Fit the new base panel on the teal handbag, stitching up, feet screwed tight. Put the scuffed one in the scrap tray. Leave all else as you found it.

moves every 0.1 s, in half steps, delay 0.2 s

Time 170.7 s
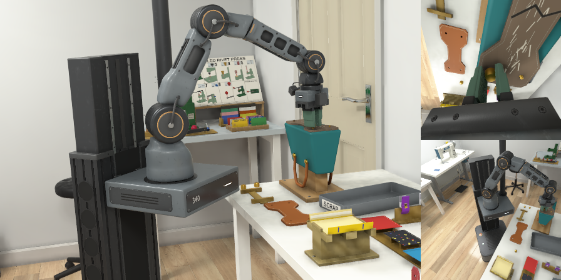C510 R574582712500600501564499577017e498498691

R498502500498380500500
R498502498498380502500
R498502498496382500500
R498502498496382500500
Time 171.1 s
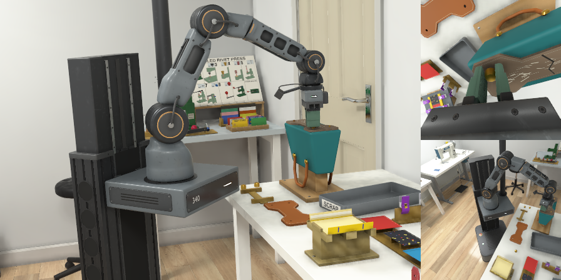C510 R574582712501600501491499600017e498498691

R498502498496382500500
R498502498496380500500
R498502498496380498500
R498500498496380498500
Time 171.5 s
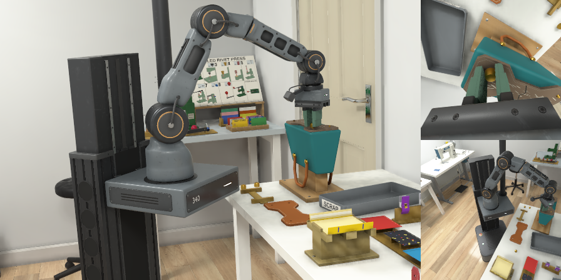C510 R574582712500600502411499546017e499498691

R500500498496380498500
R500498498496380498500
R500496498498382498500
R500496498498382498500
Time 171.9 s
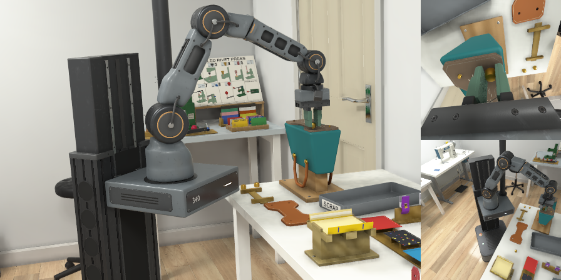C510 R574582712499600500409500458017e499498691

R500494500498380498500
R500492500498384498500
R500492500498402500500
R500492500498424500500
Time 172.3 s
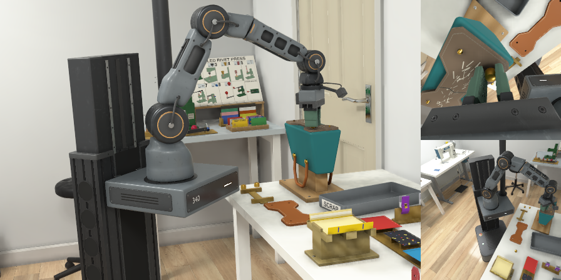C510 R574582712500600500474500403017e498498691

R498494498500456500500
R498502498500484500500
R500502500
hold
